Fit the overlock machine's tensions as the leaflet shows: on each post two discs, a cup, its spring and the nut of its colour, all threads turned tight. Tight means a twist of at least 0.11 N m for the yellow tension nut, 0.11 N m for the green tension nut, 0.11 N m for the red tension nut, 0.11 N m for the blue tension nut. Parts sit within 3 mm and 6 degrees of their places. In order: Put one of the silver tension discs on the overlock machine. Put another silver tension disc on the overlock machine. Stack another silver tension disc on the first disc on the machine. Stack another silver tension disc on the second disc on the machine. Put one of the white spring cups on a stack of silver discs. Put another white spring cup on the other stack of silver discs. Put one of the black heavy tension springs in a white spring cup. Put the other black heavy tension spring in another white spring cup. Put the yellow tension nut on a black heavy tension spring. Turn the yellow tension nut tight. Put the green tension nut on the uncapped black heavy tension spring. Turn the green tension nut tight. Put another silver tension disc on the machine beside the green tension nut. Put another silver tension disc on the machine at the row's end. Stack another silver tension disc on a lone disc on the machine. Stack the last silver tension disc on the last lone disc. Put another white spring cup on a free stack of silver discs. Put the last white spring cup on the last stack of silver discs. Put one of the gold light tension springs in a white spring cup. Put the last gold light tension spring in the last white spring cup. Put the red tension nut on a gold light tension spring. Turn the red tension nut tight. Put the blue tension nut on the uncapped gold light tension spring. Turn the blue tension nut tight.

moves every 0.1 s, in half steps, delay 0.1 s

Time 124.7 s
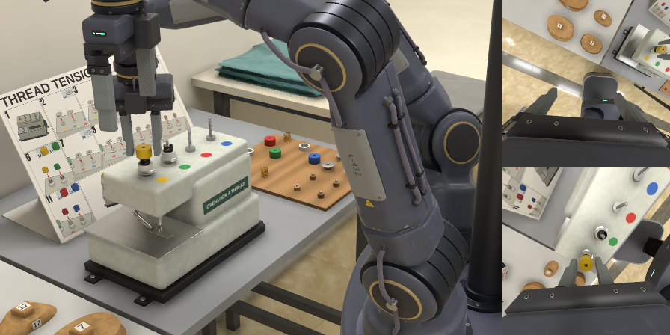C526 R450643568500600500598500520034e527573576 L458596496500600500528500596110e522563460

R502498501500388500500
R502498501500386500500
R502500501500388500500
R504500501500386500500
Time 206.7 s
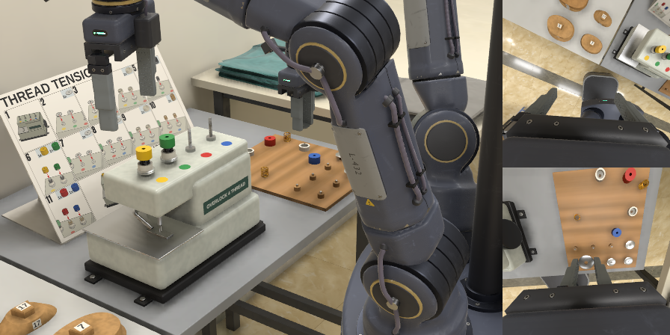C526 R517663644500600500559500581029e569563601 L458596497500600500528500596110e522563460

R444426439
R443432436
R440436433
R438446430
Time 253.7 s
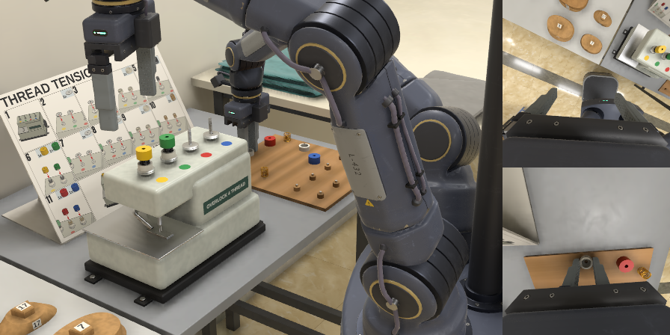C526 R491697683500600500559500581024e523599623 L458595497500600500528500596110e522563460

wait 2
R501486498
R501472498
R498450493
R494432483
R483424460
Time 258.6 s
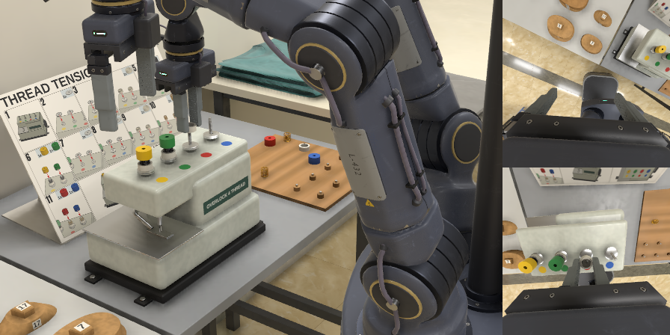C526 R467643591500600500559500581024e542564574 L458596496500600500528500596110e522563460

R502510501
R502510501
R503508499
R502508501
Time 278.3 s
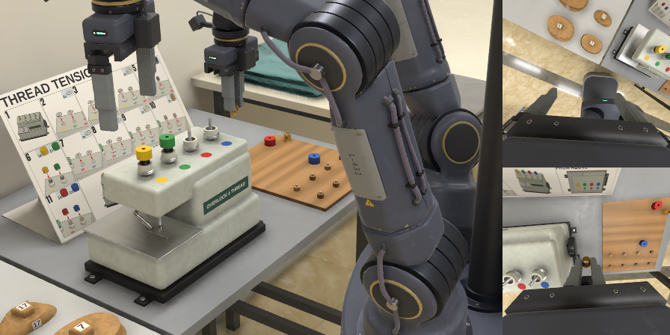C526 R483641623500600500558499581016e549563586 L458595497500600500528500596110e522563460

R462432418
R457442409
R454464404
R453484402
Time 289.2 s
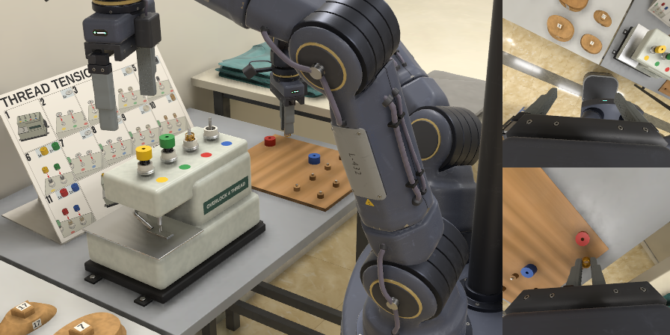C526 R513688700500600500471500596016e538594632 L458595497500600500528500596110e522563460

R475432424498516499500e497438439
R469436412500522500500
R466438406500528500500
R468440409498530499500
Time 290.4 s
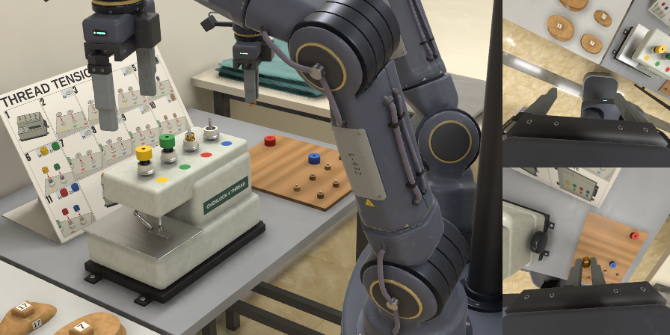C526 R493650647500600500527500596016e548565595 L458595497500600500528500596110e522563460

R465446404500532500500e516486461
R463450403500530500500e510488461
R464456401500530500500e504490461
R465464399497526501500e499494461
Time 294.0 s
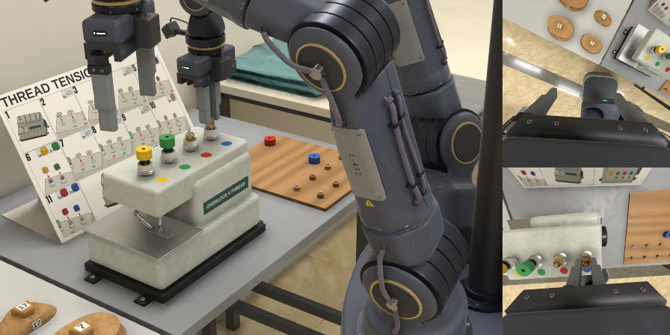C526 R476644603500600500559500581016e547563578 L458596496500600500528500596110e522563460

R503504499
R502502501
R502500501
R502502501
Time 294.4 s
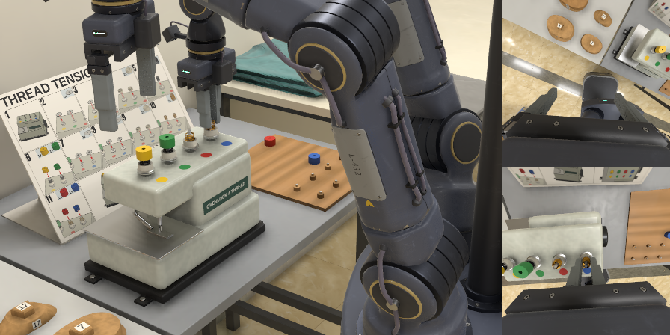C526 R476646603500600500559500581016e547563578 L458596496500600500528500596110e522563460

R503504499
R503506499500500500511
hold
R502500501
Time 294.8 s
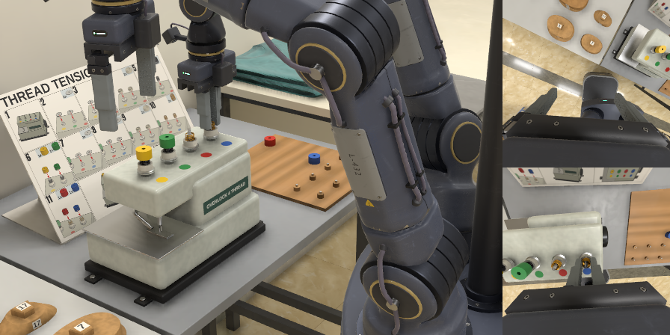C526 R476646603500600500559500581016e546563578 L458596496500600500528500596110e522563460

hold
hold
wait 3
R502488501
R504474501
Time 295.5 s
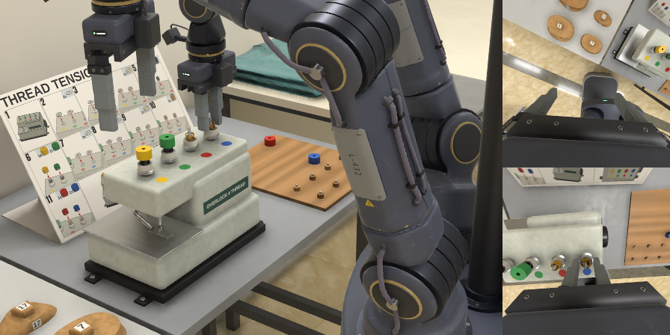C526 R476647603500600500559500581027e546563578 L458596496500600500528500596110e522563460

R505454508
R508444524500500500510
R518464556
R528494585e499502525
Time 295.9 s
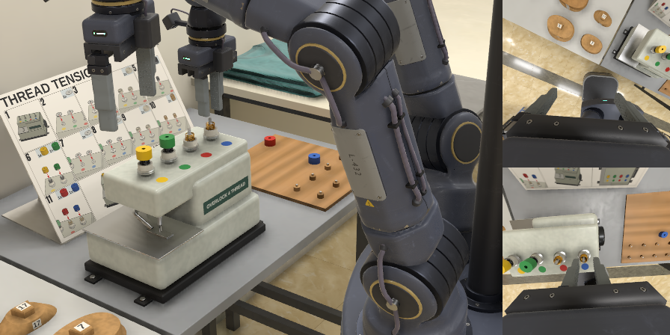C526 R477637606500600500558500581028e549562581 L458596496500600500528500596110e522563460

R533518602
R531528601
R530536597
R529540594
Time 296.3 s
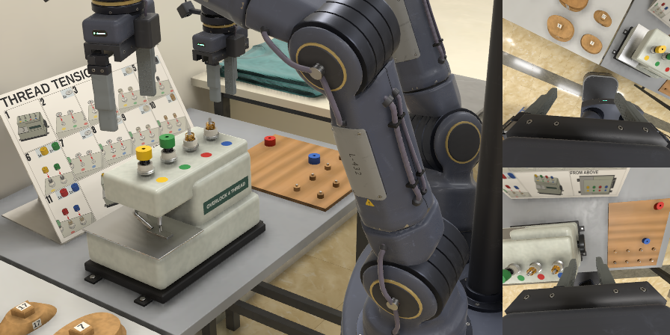C526 R484642629500600500558500581037e547564588 L458596497500600500528500596110e522563460

R530546592
R530550592
R528552591
R528552591
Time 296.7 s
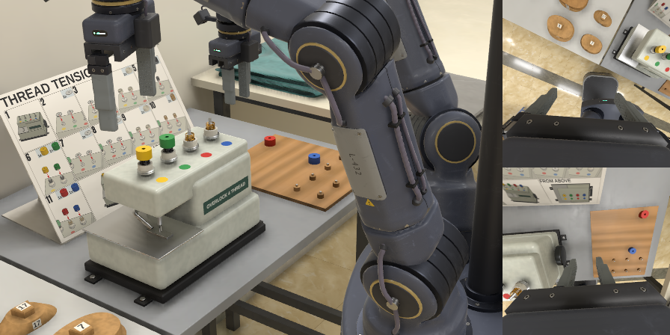C526 R489652646500600500558500581037e541568596 L458596497500600500528500596110e522563459

R529552590e462534544
R527550587
R529552590
R529552590
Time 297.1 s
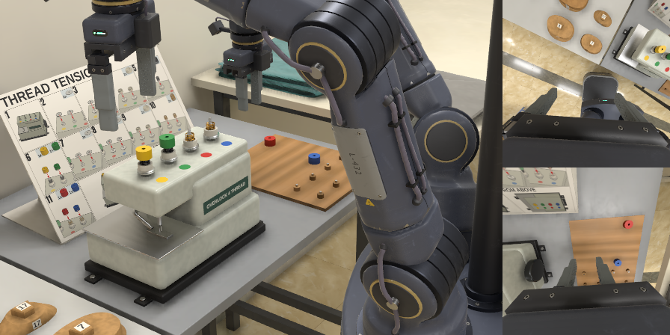C526 R494663665500600500558500581037e534576607 L458596497500600500528500596110e522563459

R529552588
R529552590
R527552589
R526554584
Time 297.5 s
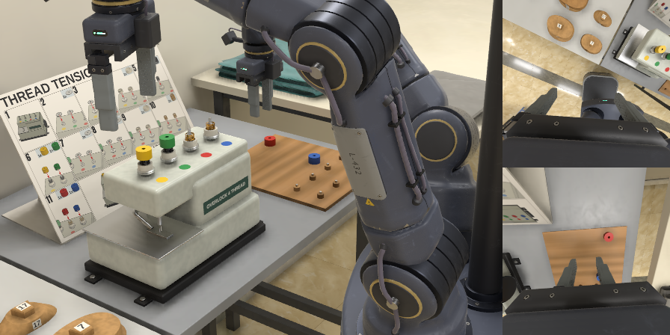C526 R501676687500600499558500581037e531588620 L458596497500600500528500596110e522563459

R522558566
R514558543
R506544519
R502526505
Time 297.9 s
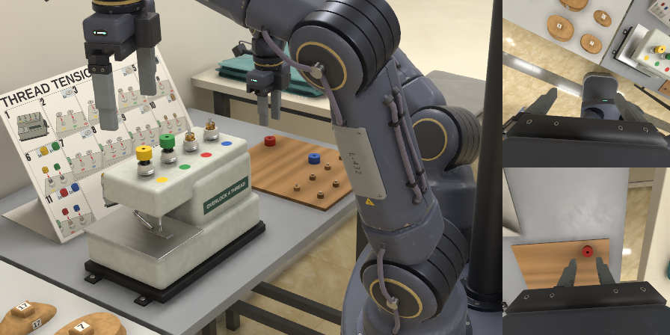C526 R504687697500600499559500581037e530598629 L458595497500600500528500596110e522563459

R501512498
R501506498
hold
hold
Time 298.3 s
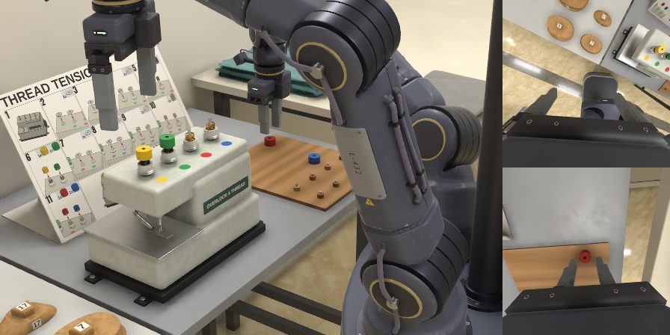C526 R504690697500600500558500581037e529599630 L458595497500600500528500596110e522563459

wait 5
R501496496
hold
hold
hold
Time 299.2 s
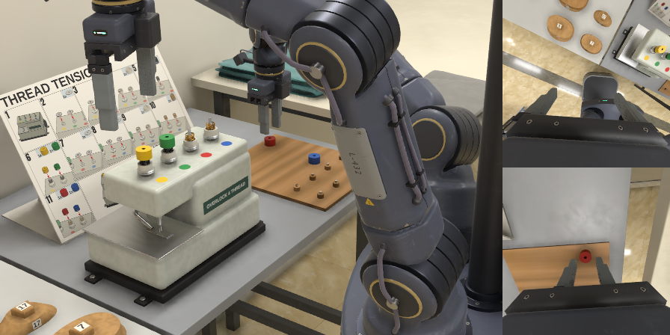C526 R504689697500600500559500581037e529599629 L458595497500600500528500596110e522563459

R500506496
R500514496
R500526496e487516500
R501530498
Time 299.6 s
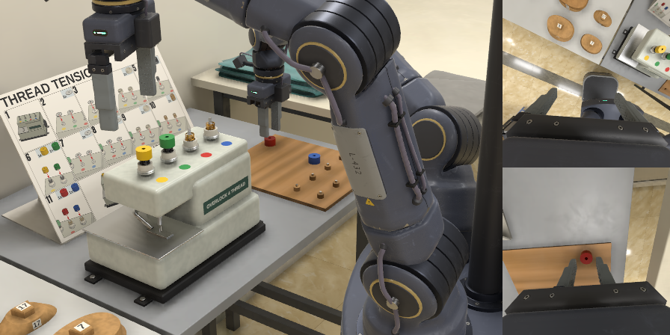C526 R504694696500600500558500581037e528600630 L458596497500600500528500596110e522563459

R499528497
R501518496
R501508498
hold
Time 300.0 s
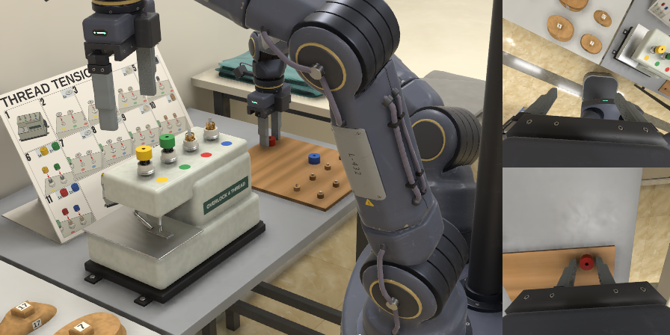C526 R504697696500600500558500581037e527603630 L458595497500600500528500596110e522563460

hold
R503498499500500500481
hold
hold
hold
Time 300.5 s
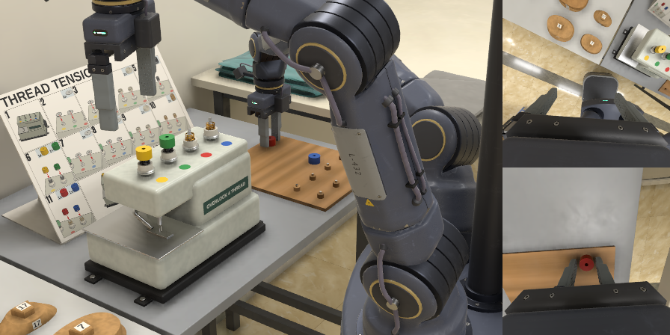C526 R504697696500600500558500581026e527603630 L458595497500600500528500596110e522563460

hold
hold
R501486498
R500472496
R497448490
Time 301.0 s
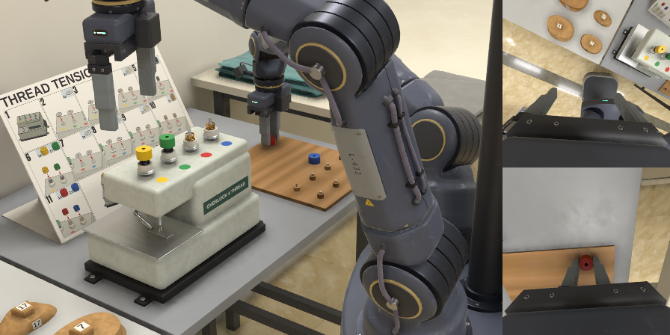C526 R503694696500600500559500581026e528602630 L458595497500600500528500596110e522563460

R495432479
R487426455
R479428430
R474432416500498500500
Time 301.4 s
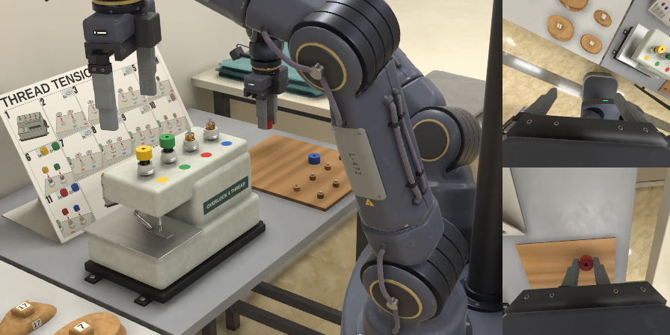C526 R500679685500600500558500581026e530590621 L458595497500600500528500596110e522563460

R472436415
R473436413498496499500
R473438413e512452438
R473438413500498500500
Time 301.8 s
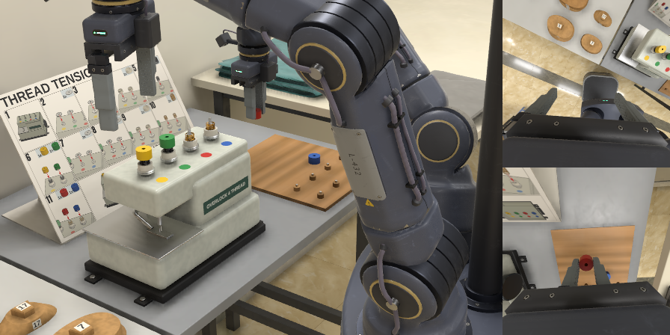C526 R494668670500600500557500582026e533578608 L458595497500600500528500596110e522563460

R472438415500498500500
R472438415
R473438413498498499500
R473442413498496499500
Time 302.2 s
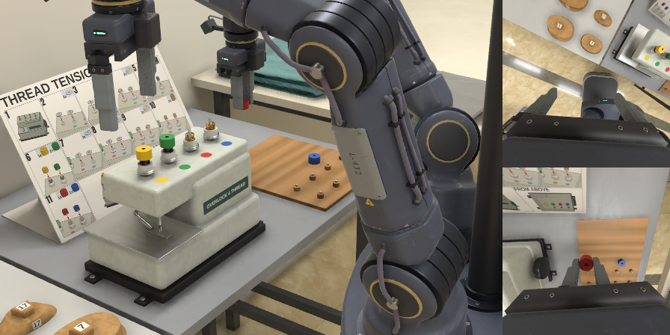C526 R488655652500600500556500583026e539570597 L458596497500600500528500596110e522563460

R471442410
R470446408500498500500
R471452406500498500500
R470458403e511488459
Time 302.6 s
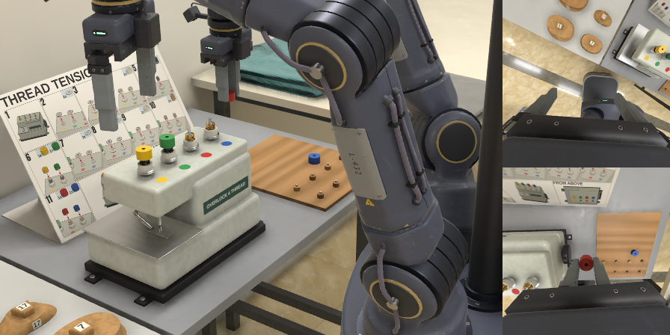C526 R482644633500600500554500584026e544565589 L458596497500600500528500596110e522563460

R470464403500496500500e505492459
R468470401
R467476400
R466480396498498499500
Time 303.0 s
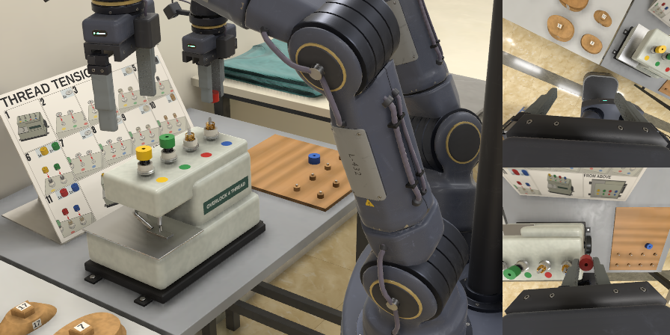C526 R475637612500600501553499585026e545563581 L458596497500600500528500596110e522563460

R467486398
R473496411
R476504427
R485512454
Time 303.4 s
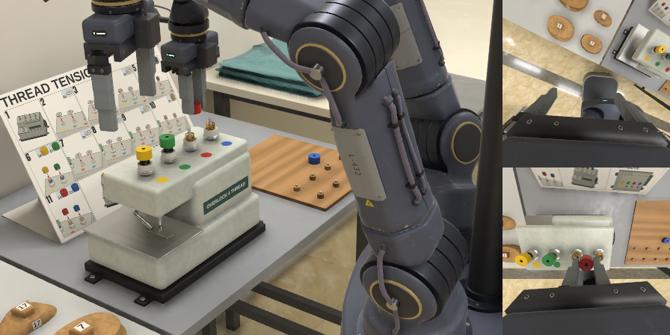C526 R468636594500600500552500585026e543564574 L458596496500600500528500596110e522563460

R495516479
R500512494
R501506498
hold
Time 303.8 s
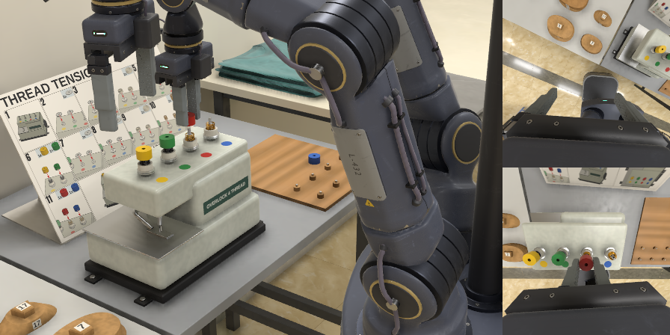C526 R467639591500600500552500586026e542564573 L458596496500600500528500596110e522563460

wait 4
R504500501
hold
hold
hold
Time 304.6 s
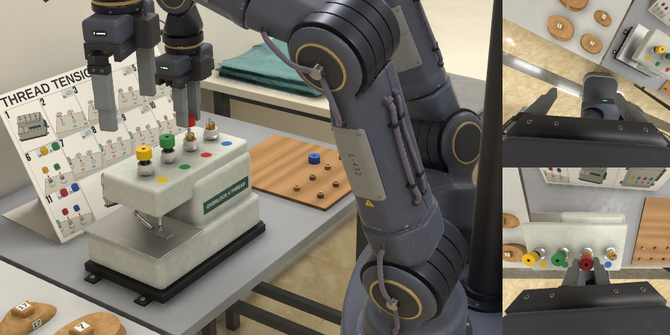C526 R467639591500600500552500586026e542564573 L458596496500600500528500596110e522563460

R504500501
R504502501
R504506500
R503508499
R503508499
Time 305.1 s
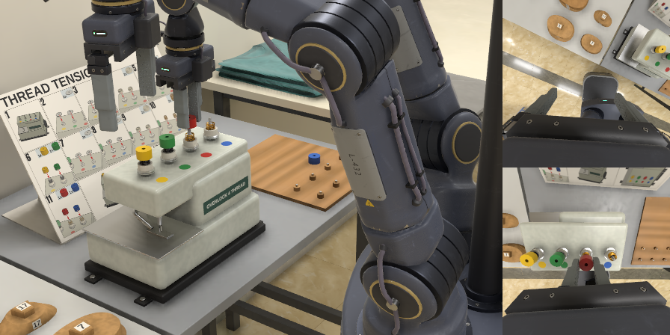C526 R467641591500600500552500586026e542564573 L458596496500600500528500596110e522563460

R502508501
R502510501
R502510501
R502508501
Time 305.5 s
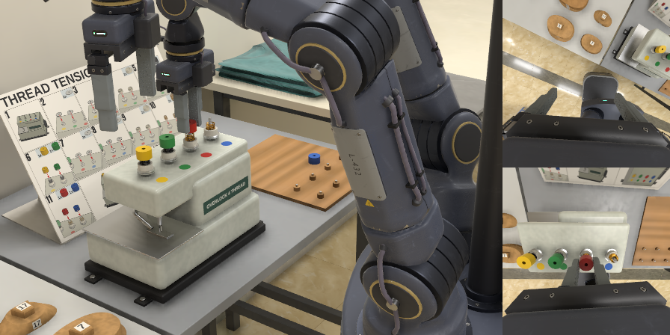C526 R467643591500600500552500586026e542565573 L458596496500600500528500596110e522563460

hold
R502498501
hold
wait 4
R502498501500506500500
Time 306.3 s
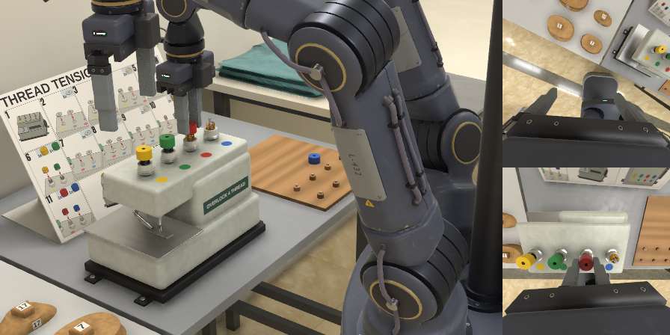C526 R467643591500600500552500586026e542565573 L458596496500600500528500596110e522563460

R502500501500542500500
R502500501500584500500
R504500501500604500500
R504500501500610500500
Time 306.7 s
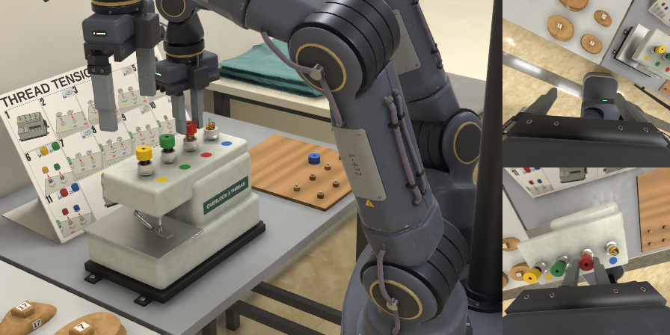C526 R467643591500600500586500550026e541565569 L458596496500600500528500596110e522563460

R504500501500608500500e486510457
R504500501500610500500
R506500502500608500500
R506500502500608500500
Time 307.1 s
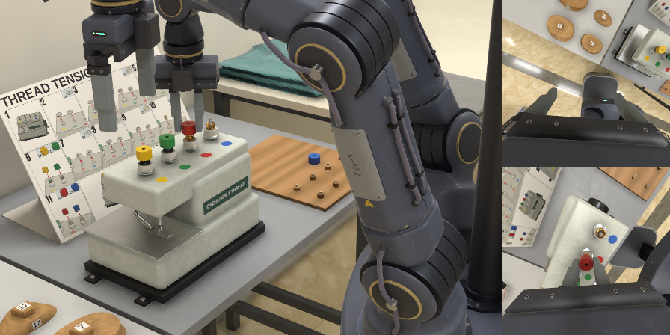C526 R467643591500600500597500475026e538567560 L458596496500600500528500596110e522563460

R506500502500610500500
R506500502501608498500e479522454
R508500503501608498500
R508500501501608498500
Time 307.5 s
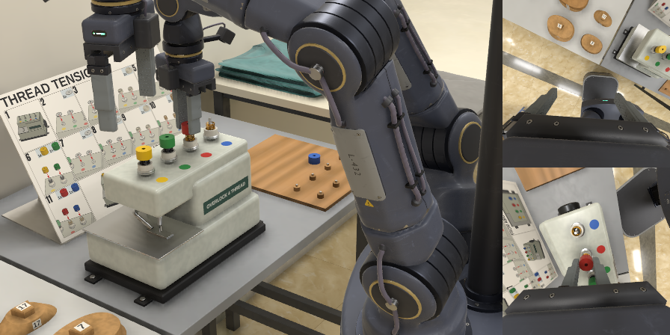C526 R467643591499600500550500413026e534571552 L458596496500600500528500596110e522563459

R508500501499610497500
R508500501498602499500
R508500501501564498500e482522474
R509500499501526498500e488514485
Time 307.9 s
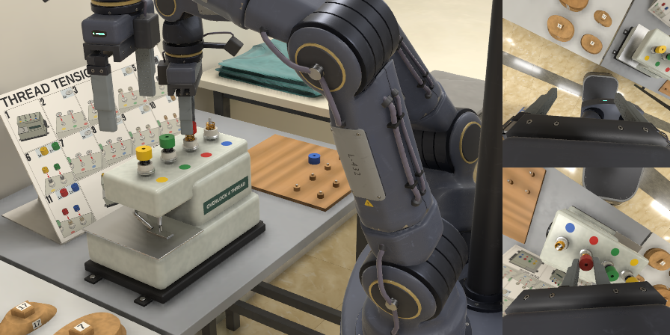C526 R467643591499600500484500401026e531576545 L458596496500600500528500596110e522563459

hold
hold
R502498501500500500500
hold
hold
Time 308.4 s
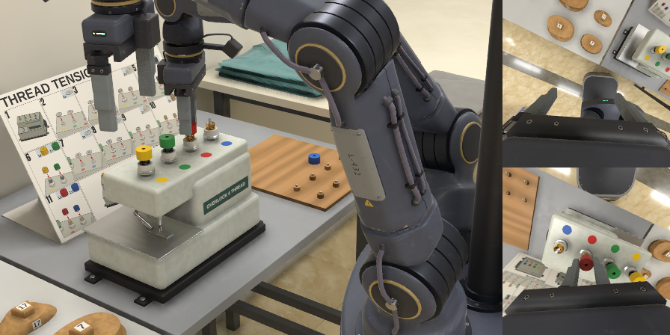C526 R467643591499600500482500402026e530576544 L458596496500600500528500596110e522563459

hold
R504498501500498500510
R504498501500500500508
R504498501500500500500
hold
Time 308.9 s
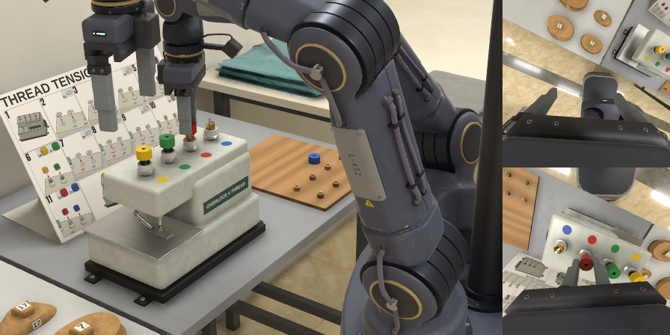C526 R467643591499600500483500401034e530576544 L458596496500600500528500596110e522563460

R503498499500498500500
R503500499499486497500
R504500500499468497500
R506500502500438500500
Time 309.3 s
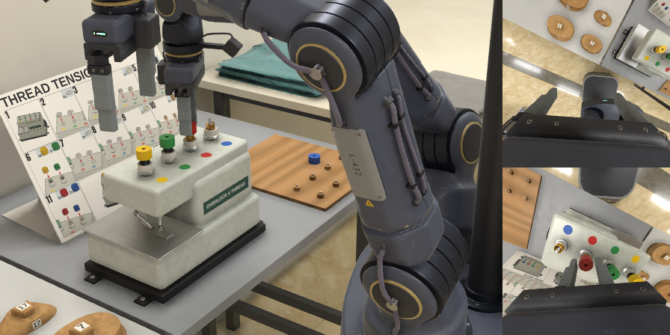C526 R467643591500600500498500400034e531575546 L458596496500600500528500596110e522563460

R504500501500410500500
R503498499500392500500
R502498501500392500500
R502498501500390500500
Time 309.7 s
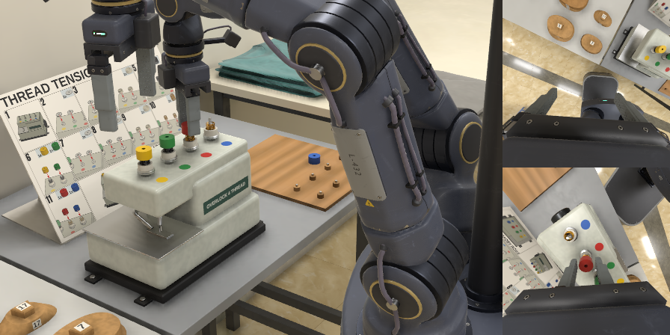C526 R467643591500600500560500420034e535570553 L458596496500600500528500596110e522563460

R502498501500388500500e514484537
R502498501499388502500
R502500501500390500500
R502498501500388500500
